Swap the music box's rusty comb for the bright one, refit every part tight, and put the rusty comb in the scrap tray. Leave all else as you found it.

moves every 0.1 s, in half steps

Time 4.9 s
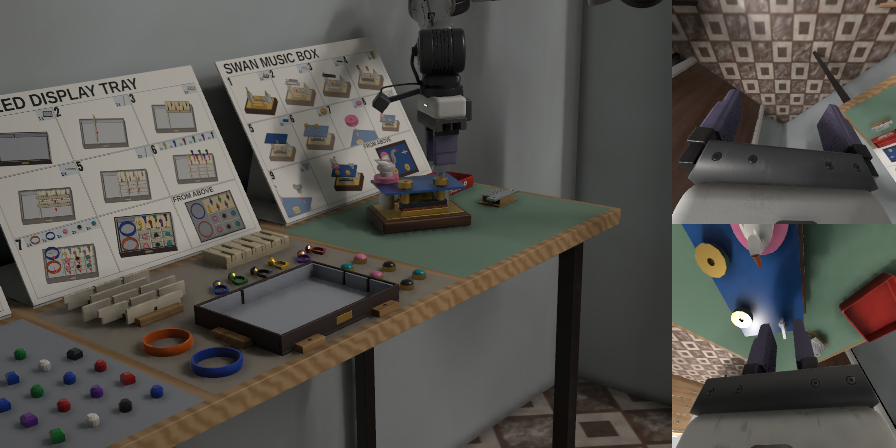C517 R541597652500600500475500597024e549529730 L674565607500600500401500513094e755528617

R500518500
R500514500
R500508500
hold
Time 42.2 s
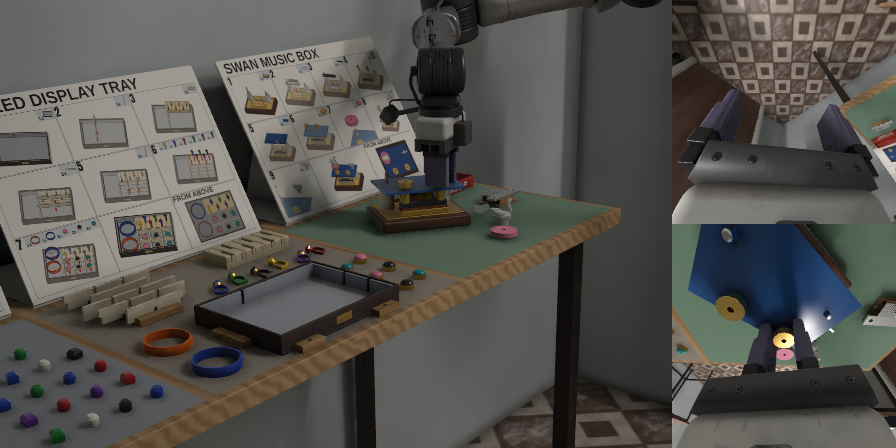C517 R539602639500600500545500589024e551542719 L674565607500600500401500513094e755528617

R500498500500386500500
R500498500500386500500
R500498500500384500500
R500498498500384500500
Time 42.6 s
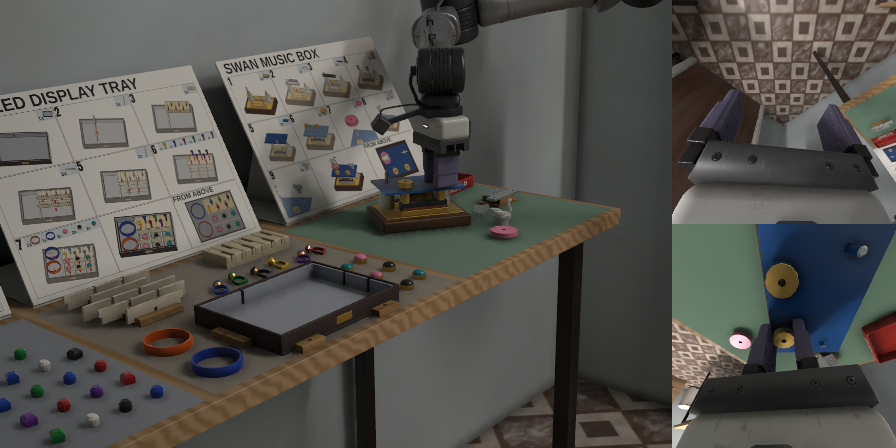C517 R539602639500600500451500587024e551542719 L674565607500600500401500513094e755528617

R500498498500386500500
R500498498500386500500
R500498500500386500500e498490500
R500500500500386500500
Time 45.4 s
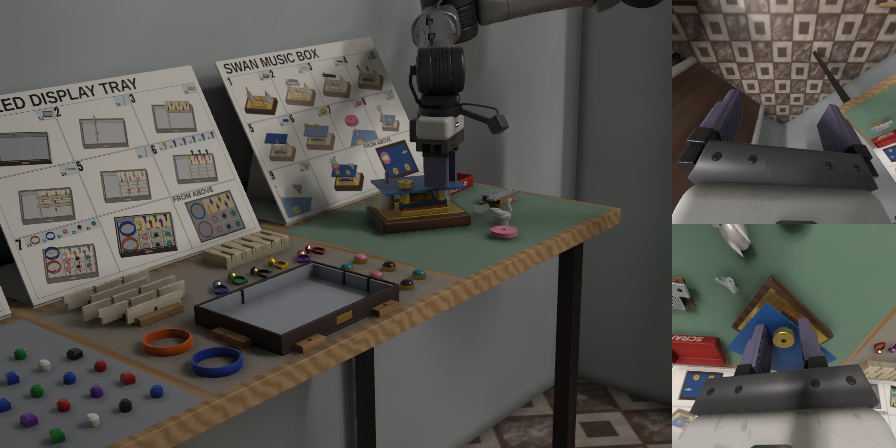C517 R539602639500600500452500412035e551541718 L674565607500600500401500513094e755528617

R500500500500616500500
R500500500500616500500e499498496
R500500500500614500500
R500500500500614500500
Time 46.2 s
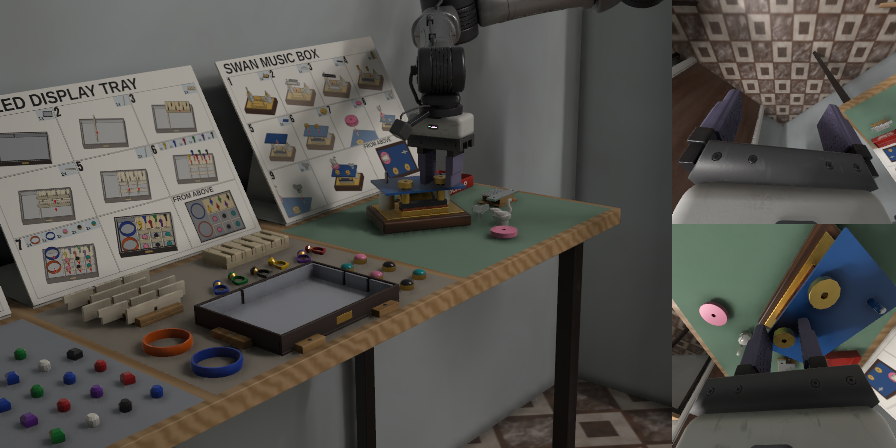C517 R539602639500600500422500563035e551542718 L674565607500600500401500513094e755528617

R500500500500616500500
R500500500500616500500e500496498
R500500500500614500500
R500498500498614500500
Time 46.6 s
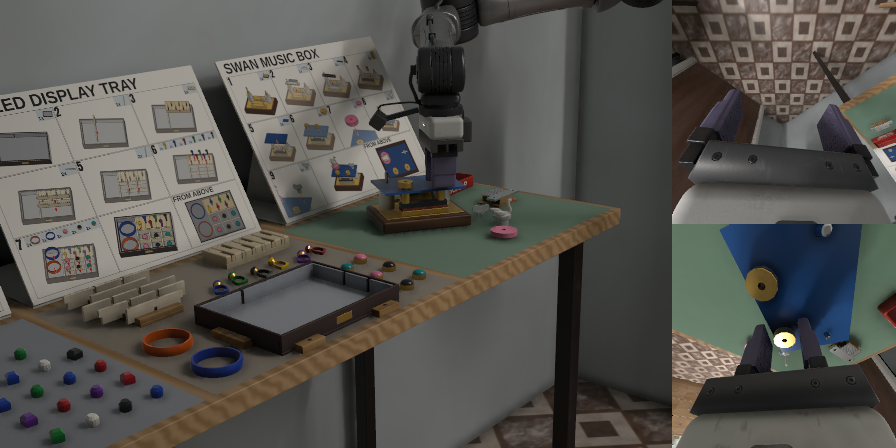C517 R539602639500600500498500600035e551542718 L674565607500600500401500513094e755528617

R500502500498614500500
R500500500500614500500
R500500500500614500500
R500500500500606500465
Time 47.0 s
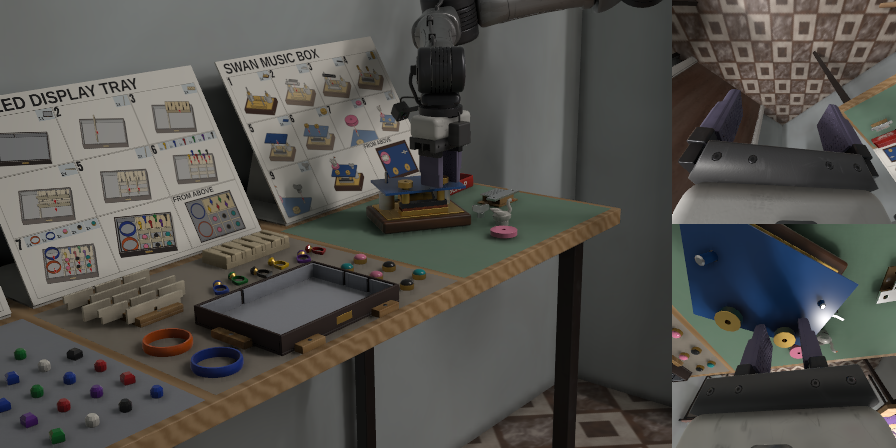C517 R539602639500600500568500573035e551542718 L674565607500600500401500513094e755528617

R502500500500566500500
hold
R500500500500504500500
hold
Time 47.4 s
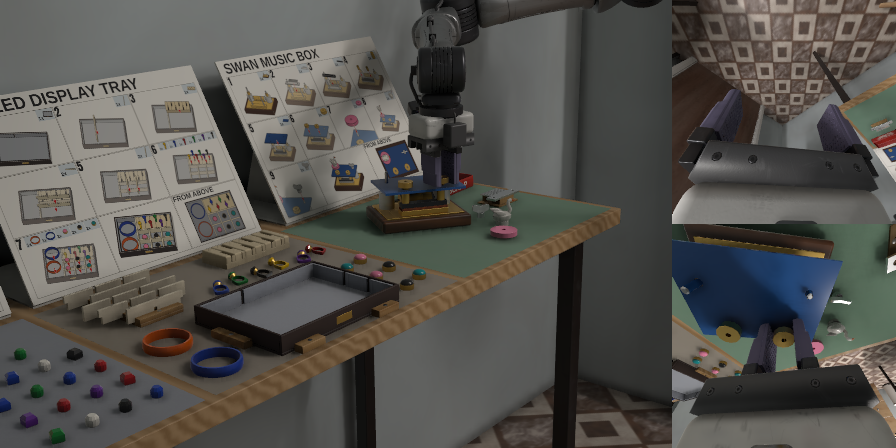C517 R539602639500600500587500550024e551542718 L674565607500600500401500513094e755528617

hold
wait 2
R500500500500450500500
R500500500500402500500
R500500500500386500500
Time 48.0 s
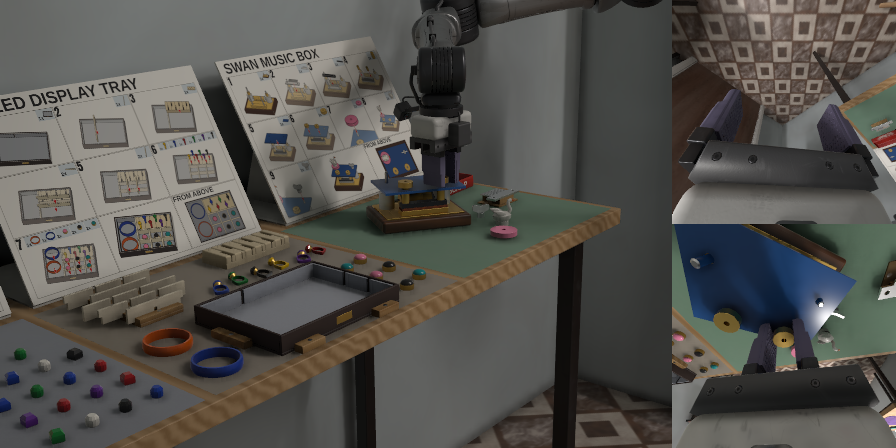C517 R539602639500600500563500578024e551542719 L674565607500600500401500513094e755528617

R500500500500386500500
R498500500500386500500e498490500
R498500500500386500500
R498500498500386500500
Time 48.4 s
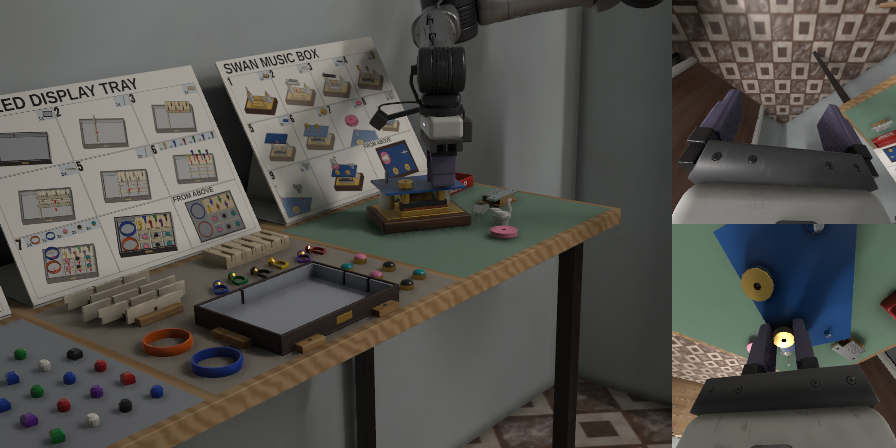C517 R539602639500600500481500598024e551541719 L674565607500600500401500513094e755528617

R500500498500386500500
R500500498500386500500
R500500498500384500500
R500500498500386500500
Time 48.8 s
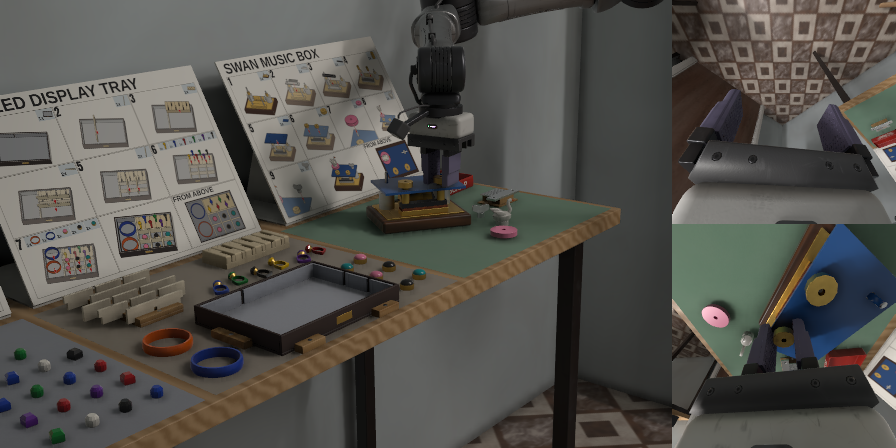C517 R539602639500600500413500549024e551541719 L674565607500600500401500513094e755528617

R500500498500386500500
R500500498500384500500
R500500498500384500500
R500500498500386500500
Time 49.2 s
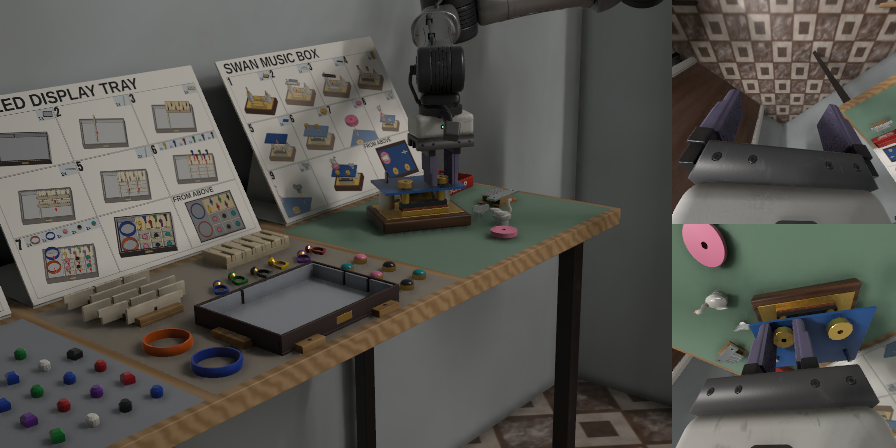C517 R539602639500600500407500464024e551541719 L674565607500600500401500513094e755528617

R500500498500386500500
R502500498500386500500
R502500498500386500500
R502500498500386500500
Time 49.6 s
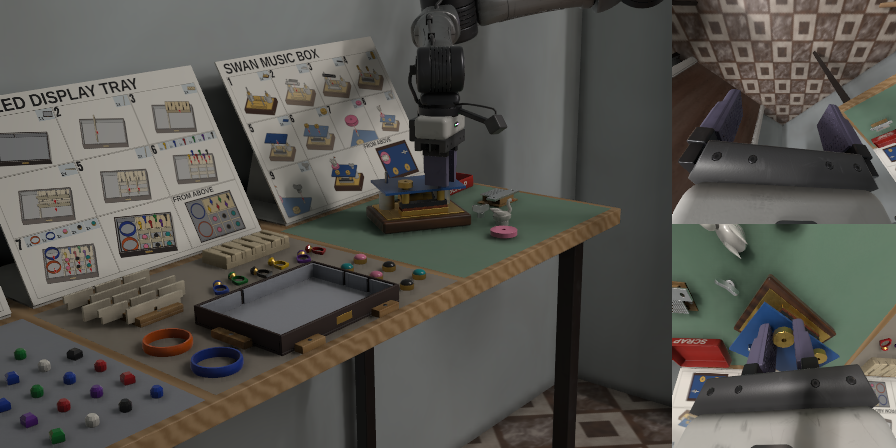C517 R539602639500600500457500410024e551541718 L674565607500600500401500513094e755528617

R502500500500384500500e499494496
R502500500500384500500
R502500500500386500500
R502500500500386500500
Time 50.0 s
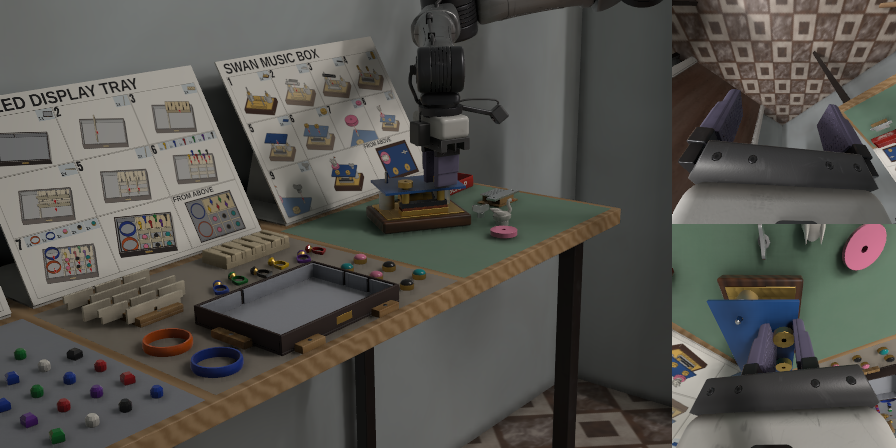C517 R539602639500600500551500414024e551541718 L674565607500600500401500513094e755528617

R502500500500394500511
R500500500500432500500
hold
hold
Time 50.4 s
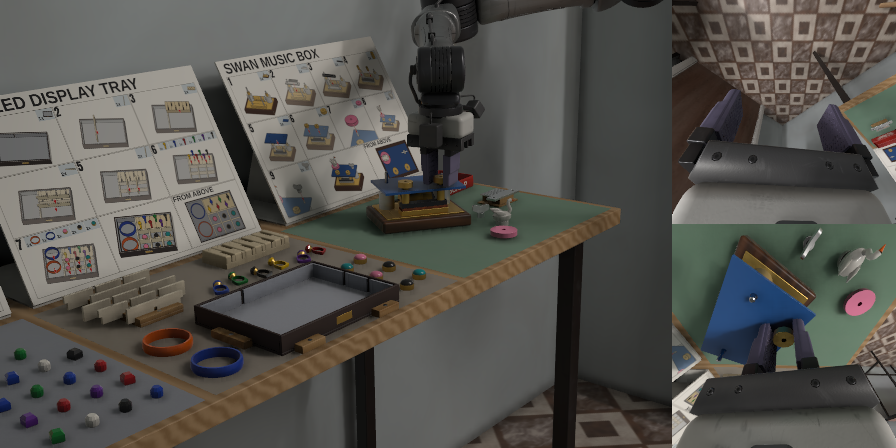C517 R539602639500600500587500451024e551541718 L674565607500600500401500513094e755528617

hold
R500500500
R500500500500508500500
R500500500500548500500
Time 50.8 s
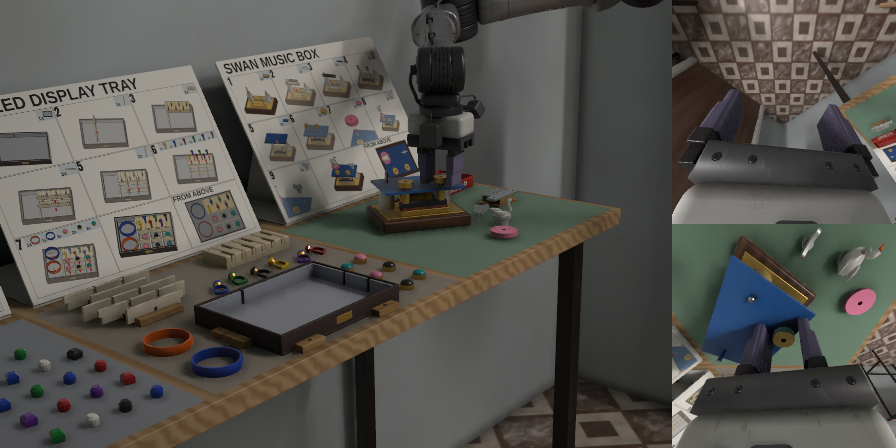C517 R539602639500600500586500448035e551541718 L674565607500600500401500513094e755528617

R500500500500592500500
R500500500500610500500
R500500500500614500500
R500500500500616500500
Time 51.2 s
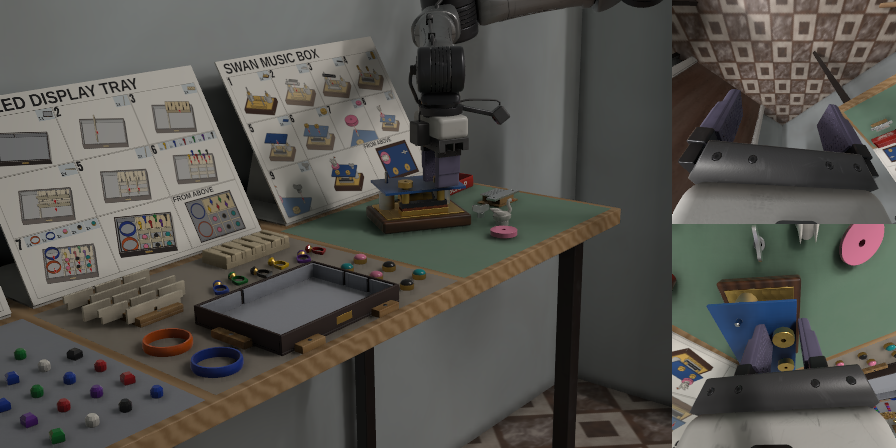C517 R539602639500600500525500403035e551541718 L674565607500600500401500513094e755528617

R500500500500614500500e498492502
R500500500500614500500
R500498500500614500500
R502500500500614500500
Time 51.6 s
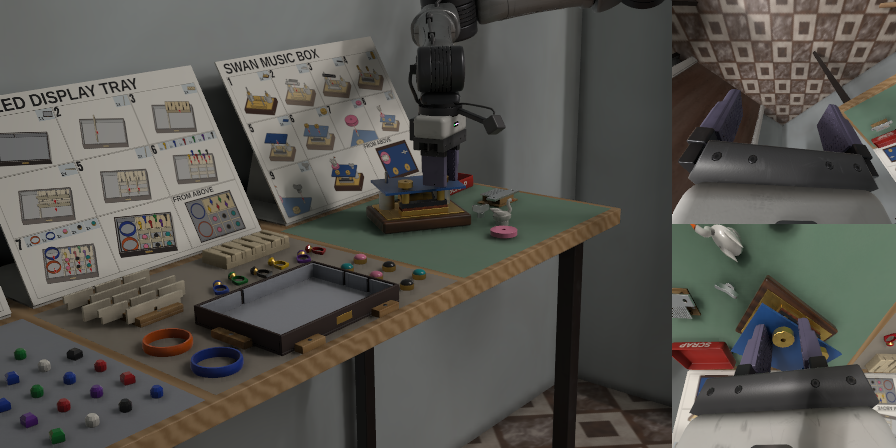C517 R539601639500600500443500418035e551540718 L674565607500600500401500513094e755528617

R500502500500616500500
R500502500500616500500
R500500500500614500500
R500498500500614500500
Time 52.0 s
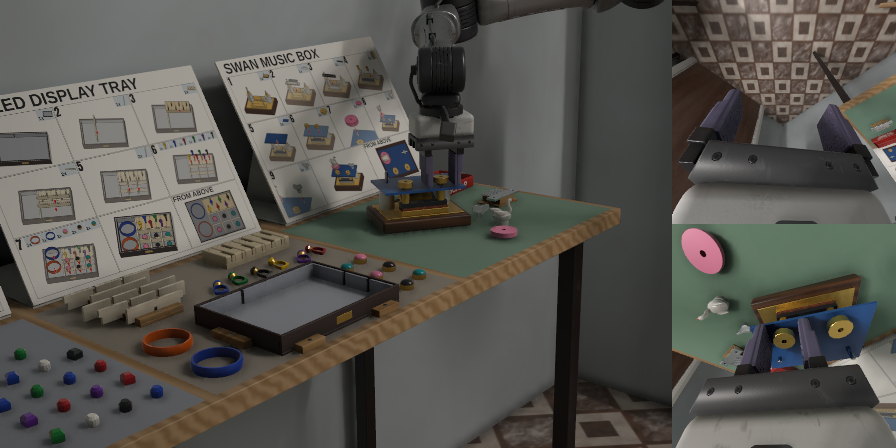C517 R539602639500600500400500492035e551541718 L674565607500600500401500513094e755528617

R500500500500614500500
R500502500500614500500
R500500500500614500500
R500498500500614498500
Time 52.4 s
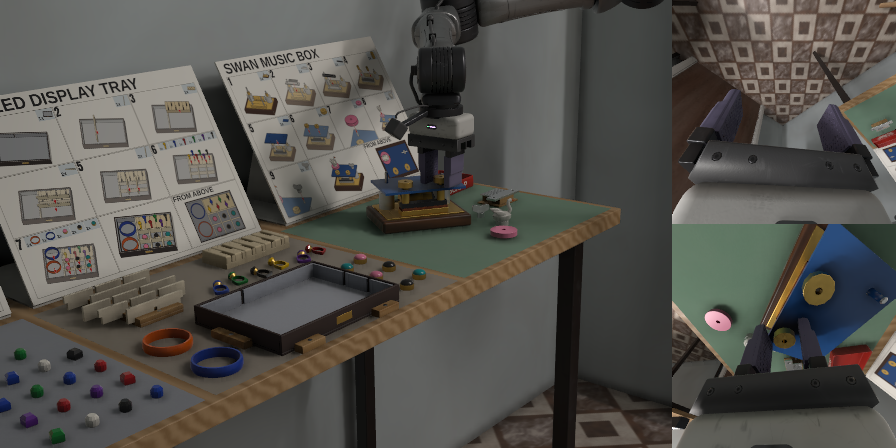C517 R539602639500600500430500571035e551542718 L674565607500600500401500513094e755528617

R500500500500614500500
R500500500500616500500
R500500500500616500500e500496498
R500500500500614500500
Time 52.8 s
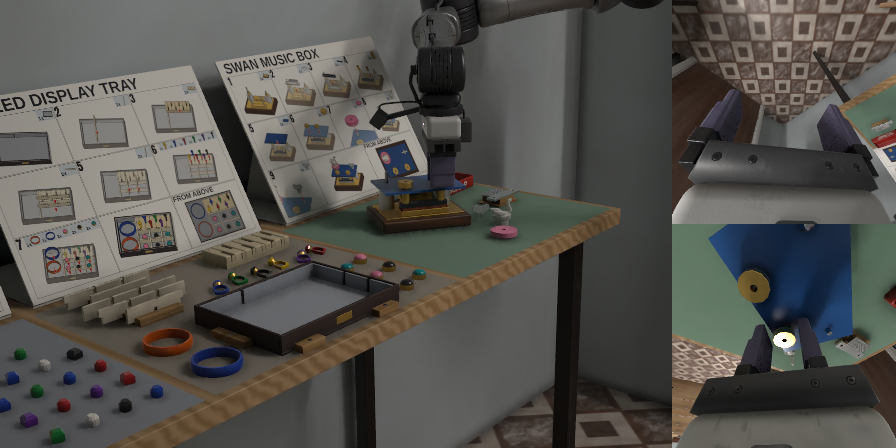C517 R539602639500600500509500600035e551542718 L674565607500600500401500513094e755528617

R500500500498614500500
R500500500500614500500
R500500500500606500465
R500500500500566500500
